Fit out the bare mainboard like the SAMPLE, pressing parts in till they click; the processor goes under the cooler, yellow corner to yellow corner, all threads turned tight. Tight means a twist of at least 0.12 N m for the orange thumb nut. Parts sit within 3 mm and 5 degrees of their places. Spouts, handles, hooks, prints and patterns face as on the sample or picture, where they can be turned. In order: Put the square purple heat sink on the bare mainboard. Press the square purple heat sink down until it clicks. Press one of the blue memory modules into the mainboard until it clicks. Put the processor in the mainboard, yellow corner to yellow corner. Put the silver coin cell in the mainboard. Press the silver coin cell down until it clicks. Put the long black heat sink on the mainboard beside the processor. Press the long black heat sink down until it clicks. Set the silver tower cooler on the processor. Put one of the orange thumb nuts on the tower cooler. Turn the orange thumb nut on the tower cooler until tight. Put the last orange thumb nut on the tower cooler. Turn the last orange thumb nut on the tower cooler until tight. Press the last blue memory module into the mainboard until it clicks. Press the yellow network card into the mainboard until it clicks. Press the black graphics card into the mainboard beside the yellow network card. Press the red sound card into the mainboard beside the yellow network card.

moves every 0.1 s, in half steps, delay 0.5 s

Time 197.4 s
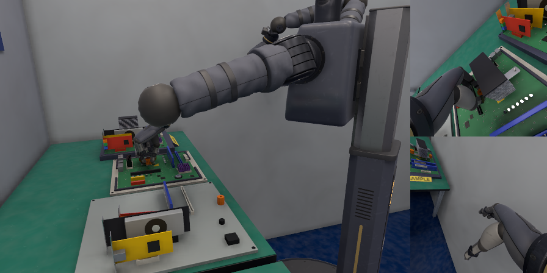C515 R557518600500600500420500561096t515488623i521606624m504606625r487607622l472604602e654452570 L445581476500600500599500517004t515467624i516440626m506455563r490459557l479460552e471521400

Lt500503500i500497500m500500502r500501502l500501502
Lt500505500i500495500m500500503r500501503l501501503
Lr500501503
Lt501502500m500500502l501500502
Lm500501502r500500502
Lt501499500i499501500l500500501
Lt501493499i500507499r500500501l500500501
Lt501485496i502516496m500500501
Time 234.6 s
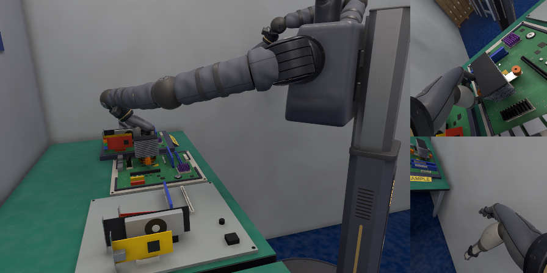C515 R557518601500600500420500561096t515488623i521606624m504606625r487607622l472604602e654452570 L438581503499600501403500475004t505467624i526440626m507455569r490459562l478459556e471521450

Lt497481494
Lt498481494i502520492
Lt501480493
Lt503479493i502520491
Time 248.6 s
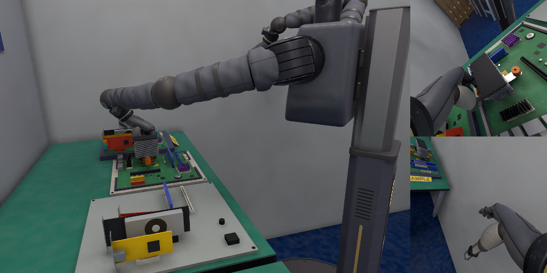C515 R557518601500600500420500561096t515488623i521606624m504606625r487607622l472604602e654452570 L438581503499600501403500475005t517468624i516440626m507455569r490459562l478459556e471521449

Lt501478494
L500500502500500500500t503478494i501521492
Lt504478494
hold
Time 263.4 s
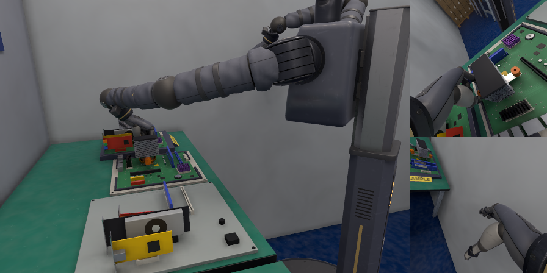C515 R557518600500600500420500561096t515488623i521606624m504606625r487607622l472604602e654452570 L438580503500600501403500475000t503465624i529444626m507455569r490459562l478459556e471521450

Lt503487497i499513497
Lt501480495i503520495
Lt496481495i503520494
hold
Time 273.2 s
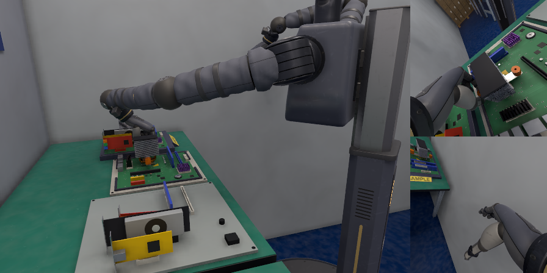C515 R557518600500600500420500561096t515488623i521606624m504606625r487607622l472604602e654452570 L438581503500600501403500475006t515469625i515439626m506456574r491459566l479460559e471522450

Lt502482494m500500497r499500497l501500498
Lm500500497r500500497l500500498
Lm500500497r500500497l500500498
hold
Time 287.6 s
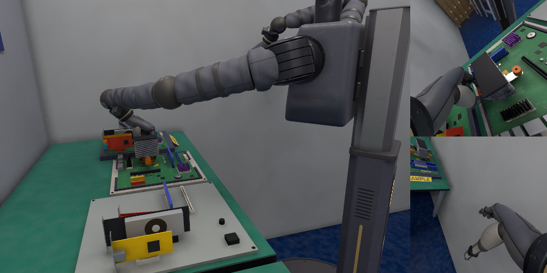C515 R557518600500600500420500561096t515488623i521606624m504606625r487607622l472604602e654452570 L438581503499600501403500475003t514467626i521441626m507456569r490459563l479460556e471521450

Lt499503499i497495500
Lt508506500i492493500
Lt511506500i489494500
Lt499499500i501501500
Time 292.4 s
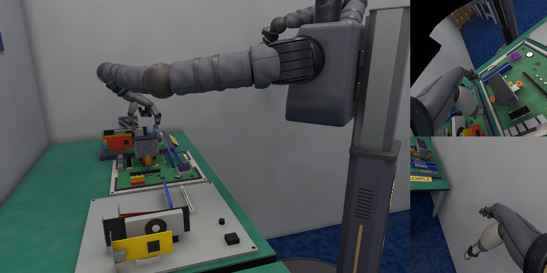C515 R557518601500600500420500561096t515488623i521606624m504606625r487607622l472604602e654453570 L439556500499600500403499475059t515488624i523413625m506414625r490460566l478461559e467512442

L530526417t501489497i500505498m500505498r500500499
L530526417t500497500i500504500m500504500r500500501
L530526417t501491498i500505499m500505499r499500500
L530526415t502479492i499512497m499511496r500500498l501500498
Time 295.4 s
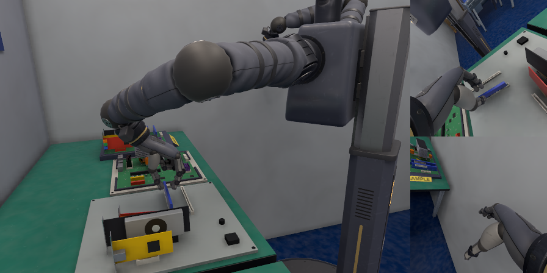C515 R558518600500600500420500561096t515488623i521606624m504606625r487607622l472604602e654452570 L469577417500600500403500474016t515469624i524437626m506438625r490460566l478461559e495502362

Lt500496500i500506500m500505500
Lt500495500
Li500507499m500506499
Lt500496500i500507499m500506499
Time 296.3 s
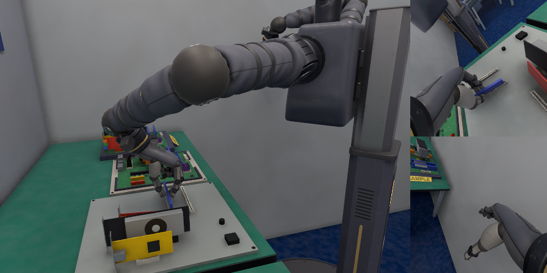C515 R557518600500600500420500561096t515488623i521606624m504606625r487607622l472604602e654452570 L469582417499600500403499474006t515465624i524443626m506443625r490460566l478461559e494503363

Li497511495m499509495r500500497l501500497
Lt502478491i497512495m499510495r500500497
Lr500500497l501500497
Lr500500497
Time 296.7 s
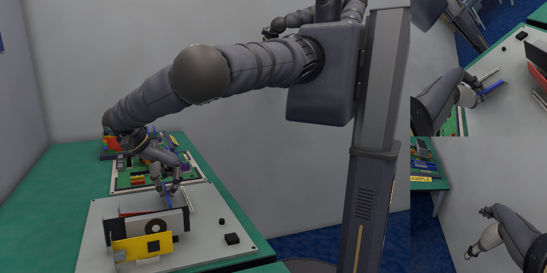C515 R558518600500600500420500561096t515488623i521606624m504606625r487607622l472604602e654452570 L469582417499600500403499474004t515465625i524446626m506446626r490460566l478461559e494503363

Lr500500497l500500498
Lr500499497l500500498
hold
Lr500499498l500499498
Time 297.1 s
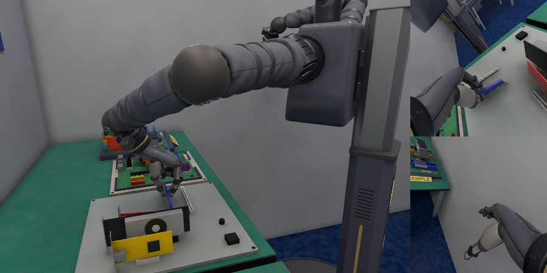C515 R557518600500600500420500561096t515488623i521606624m504606625r487607622l472604602e654452570 L469582417499600500403499474001t515462624i523446625m506446625r490460562l479461556e494503363

hold
L498500500
Lm499510495r499499499l500499499
hold
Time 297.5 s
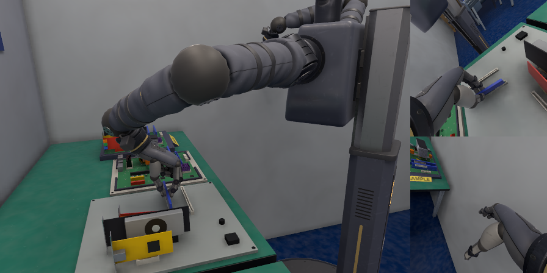C515 R557518600500600500420500561096t515488623i521606624m504606625r487607622l472604602e654452570 L469582417499600500403499474001t515462624i524446625m506446625r490460559l479461553e494503363

hold
L500480500r500498499l500499500
L500460506
L500460540
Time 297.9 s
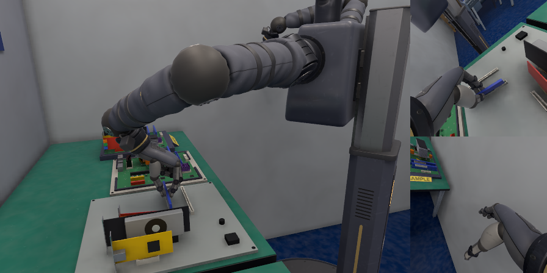C515 R557518600500600500420500561096t515488623i521606624m504606625r487607622l472604602e654452570 L469582417499600500403499474001t515462624i524446625m506446625r491459557l479460552e494503363

L500470578
L499476600
L498478610500500498500e449534553
L498480612
L500480612
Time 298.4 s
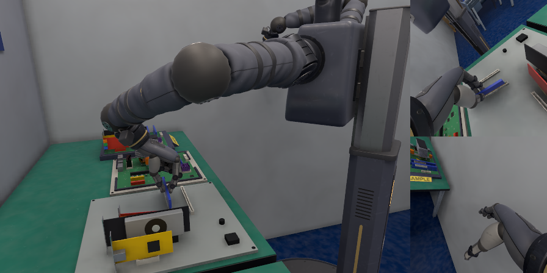C515 R557518600500600500420500561096t515488623i521606624m504606625r487607622l472604602e654452570 L469577417499600500403499474001t515462624i524446625m505446625r490457556l478458551e495502363

L502480610
L498480612502500498500
L498480612
L500480612
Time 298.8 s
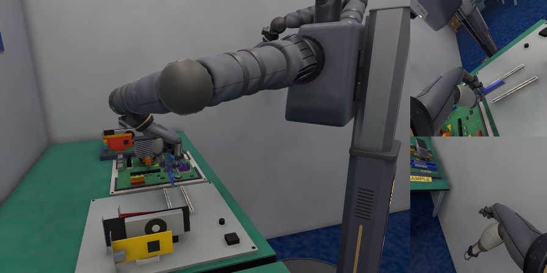C515 R557518600500600500420500561096t515488623i521606624m504606625r487607622l472604602e654453570 L469572437500600500403500474001t515462624i524446625m505446625r490457556l478458551e486509372

L500488612
L500498608e477510597
L501522588e486508579
L501544564502498500500
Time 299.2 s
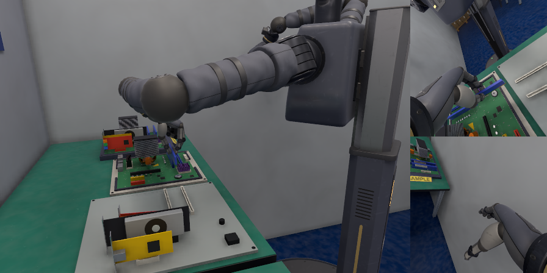C515 R557518600500600500420500561096t515488623i521606624m504606625r487607622l472604602e654452570 L469567462501600500403501474001t515462624i524446625m505446625r490457556l478458551e475517389

L498548532
L500540508
L500522498
hold
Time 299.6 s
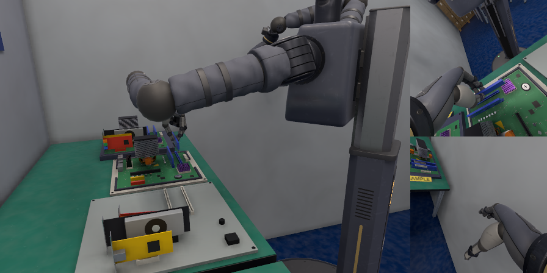C515 R557518601500600500420500561096t515488623i521606624m504606625r487607622l472604602e654452570 L469565487501600500403501474001t515462624i524446625m505446625r490457556l478458551e468520411

hold
hold
hold
hold
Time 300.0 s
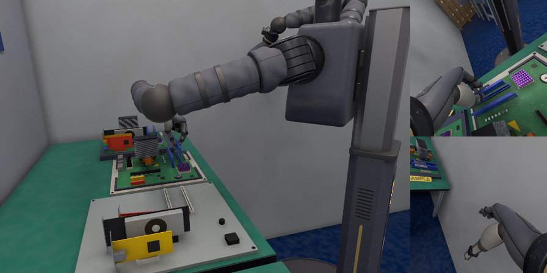C515 R557518601500600500420500561096t515488623i521606624m504606625r487607622l472604602e654453570 L469574496502600500404502473001t515462624i524446625m505446625r490457556l478458551e468524420

hold
L504508500498500502500
L506518500496500504500
L504520500
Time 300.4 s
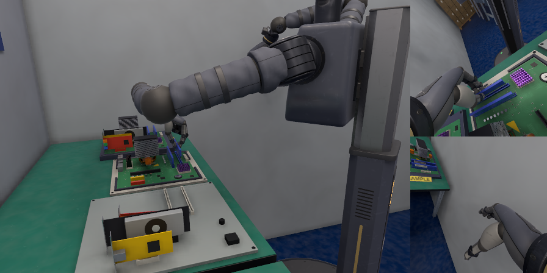C515 R557518600500600500420500561096t515488623i521606624m504606625r487607622l472604602e654453570 L469575496501600501404501473001t515462624i524446625m505446625r490457556l478458551e468524419

L502520500
L500520500
L500516500
L500508500
hold
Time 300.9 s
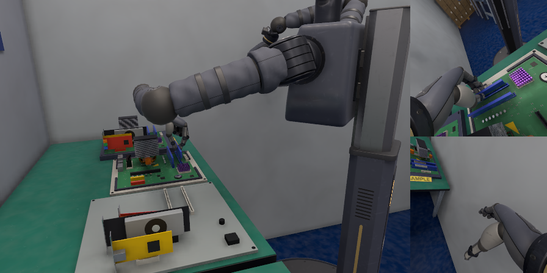C515 R557518600500600500420500561096t515488623i521606624m504606625r487607622l472604602e654453570 L469577496500600499404499473001t515462624i524446625m505446625r490457556l478458551e468525420

Lt502479492i497512495
hold
L500502500t503476489i497514493m500512493
L500508500t504469485i497518492m500515491
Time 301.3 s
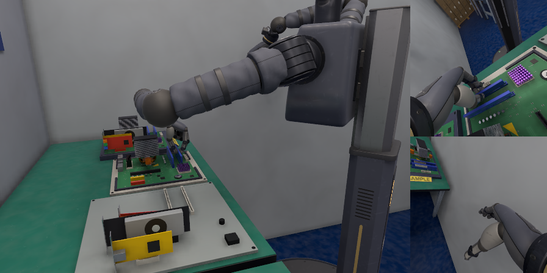C515 R557518600500600500420500561096t515488623i521606624m504606625r487607622l472604602e654453570 L469581496500600499404499473001t515462624i524446625m505446625r490457556l478458551e469527420

L500514500t504468484m500516491
L500520500
L500524502i502519491
L498524504t507467483i503517492m502515492
L498522504498500500500
L500522502
hold
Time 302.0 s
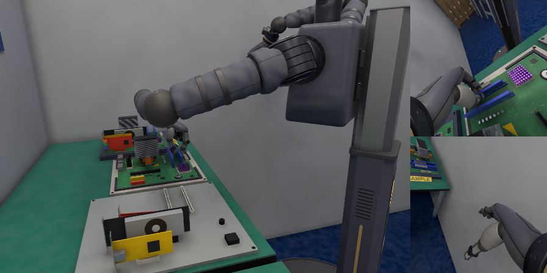C515 R558518600500600500420500561096t515488623i521606624m504606625r487607622l472604602e654452570 L469581496500600499404499473000t513462624i517447625m504447624r490457556l478458551e469527420

Lt503475489i499514494m503512494
L500512500t501491497i500505498m501504498
L500504500t500501500i499499500m499499500
L498502498t499501500i499498500m497498500
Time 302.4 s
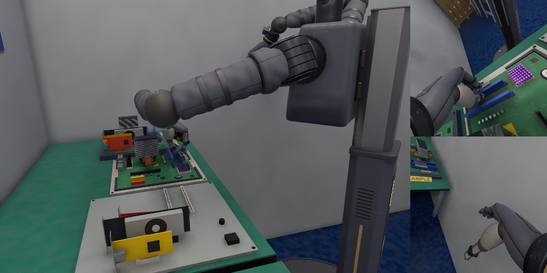C515 R558518600500600500420500561096t515488623i521606624m504606625r487607622l472604602e654452570 L469582496499600500404499474000t514462624i521447625m502447624r490457556l478458551e469527421

Lt499502500i500497500m498497500
Li499497500
Lt500502500i499498500m499498500
Lt500501500m500499500
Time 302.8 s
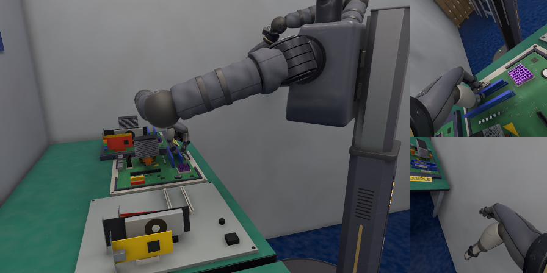C515 R558518600500600500420500561096t515488623i521606624m504606625r487607622l472604602e654453570 L469582497499600499404499474001t515463624i522447625m505447624r490457556l478458551e469527421

Li501498500m502499500r500501502l500500502
L500496498i502497500m503498501r500502506l501502505
L500476492t501501500i502497500m502497501r500502504l500501503
L501456480i502498500m503498500r500503504l501502505
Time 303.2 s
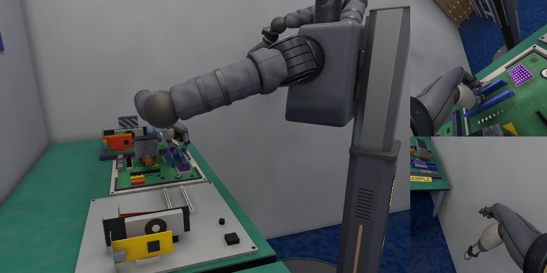C515 R558518600500600500420500561096t515488623i521606624m504606625r487607622l472604602e654453570 L469582496499600499404499474007t514465624i521443625m501443624r490457556l478458551e469528421

L499456448500494500500m502499500r500502504e501474442
L498464416500484498500l501501504e509470408
L497476396502474496500
L498484388502464496500r500499502
L498488388502458496500
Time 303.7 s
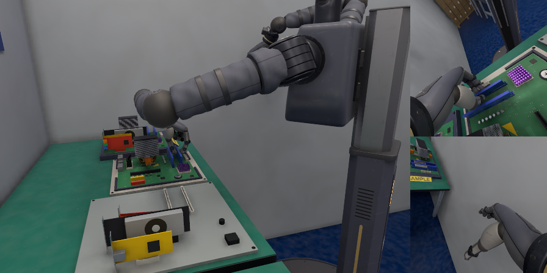C515 R557518601500600500420500561096t515488623i521606624m504606625r487607622l472604602e654453570 L469580496499600499404499473011t515466624i522440625m504441625r490459560l478460555e469527420

L498490390502458496500
L498490390502458496500
L498490388502456496500
L498490386502456496500
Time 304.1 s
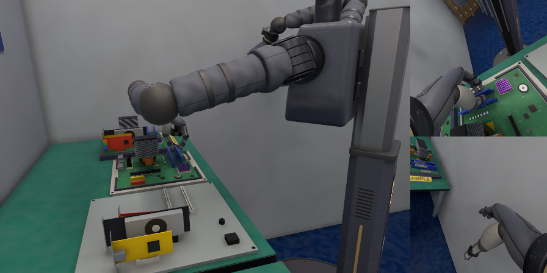C515 R557518601500600500420500561096t515488623i521606624m504606625r487607622l472604602e654452570 L469572479500600500407500463012t515467624i524439625m506440625r490461564l479461559e471521401

L496490386502456496500
L496490388502456498500e587428443
L498490388504458498500e589438453
L498490388504458498500
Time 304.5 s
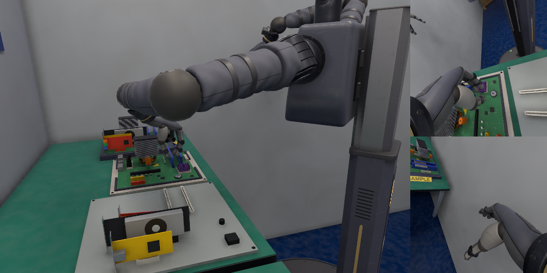C515 R557518600500600500420500561096t515488623i521606624m504606625r487607622l472604602e654452570 L468569454503600502424503435012t515467624i524439625m506440625r490460566l479461559e485511373

L498490388502456498500
L500490388502456498500
L498490388504458500500e577482480
L498490388504458500500e581514476
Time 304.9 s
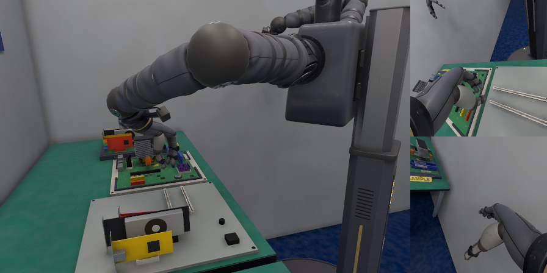C515 R557518600500600500420500561096t515488623i521606624m504606625r487607622l472604602e654453570 L468567429503600505451506413012t515467624i524439625m506440625r490460566l479461559e504494357

L498490388504458500500e581538476
L498494388502460500500e571546482
L500498390502466500500e555538489
L499508402500478500500e528538493
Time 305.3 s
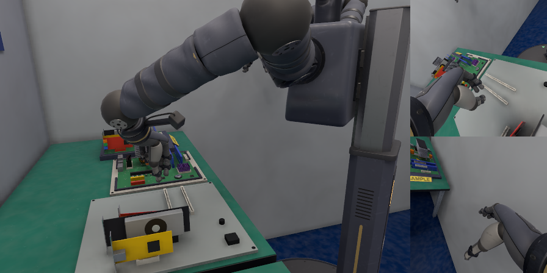C515 R557518600500600500420500561096t515488623i521606624m504606625r487607622l472604602e654452570 L467565404502600509483510402012t515467624i524439625m506440625r490460566l479461559e522483350

L498522420500488500500e508536496
L497532452e494532498
L497534482e492520500
L498522498498500500500e494508500
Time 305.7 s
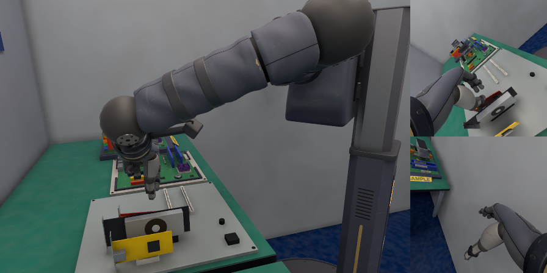C515 R558518600500600500420500561096t515488623i521606624m504606625r487607622l472604602e654452570 L466563379498599513514513402012t515467624i524439625m506440625r490460566l479461559e540490345

Le496500500
hold
hold
hold
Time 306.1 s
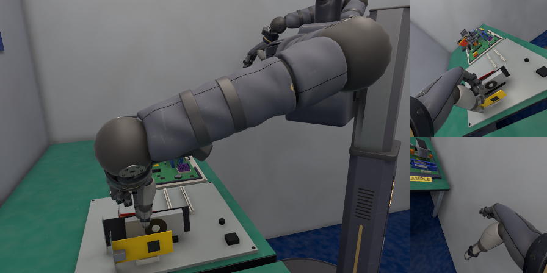C515 R557518600500600500420500561096t515488623i521606624m504606625r487607622l472604602e654452570 L466567362496599514526515404012t515467624i524439625m506440625r490460566l479461559e543498344

hold
hold
hold
L500514500
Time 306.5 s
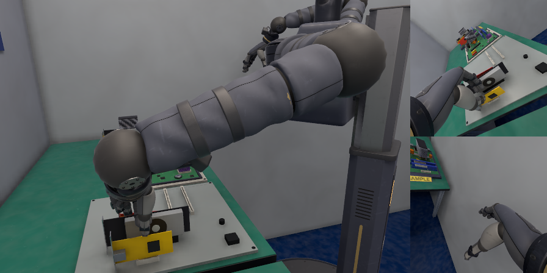C515 R558518601500600500420500561096t515488623i521606624m504606625r487607622l472604602e654452570 L466570362497599513526514404012t515467624i524439625m506440625r490460566l479461559e542499344

L500530498
L500532498
L498524500
L500512500
L500502500500500502500
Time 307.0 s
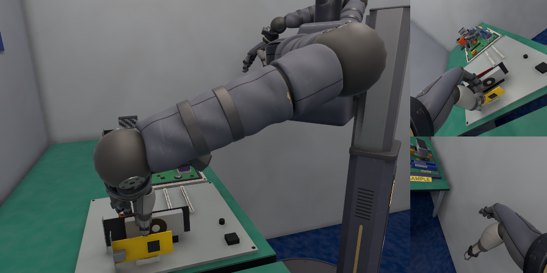C515 R557518600500600500420500561096t515488623i521606624m504606625r487607622l472604602e654452570 L466570362496599513526514404012t515467624i524439625m506440625r490460566l479461559e542499344

hold
hold
Lt500497500i500504500m501504500
Lt500496500
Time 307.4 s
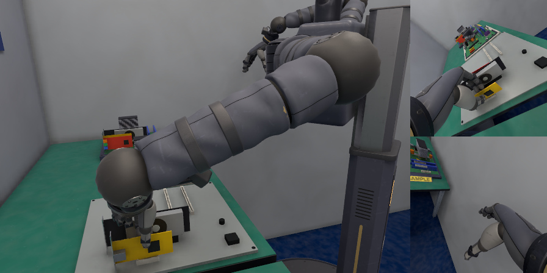C515 R557518600500600500420500561096t515488623i521606624m504606625r487607622l472604602e654452570 L466576361497599513526514404012t515467624i524439625m506440625r490460566l479461559e541501344

Li500505500m500505500
Lt500496500i500505500m500505500
Li500505500m500505500
Lt500497500i500505500m500504500
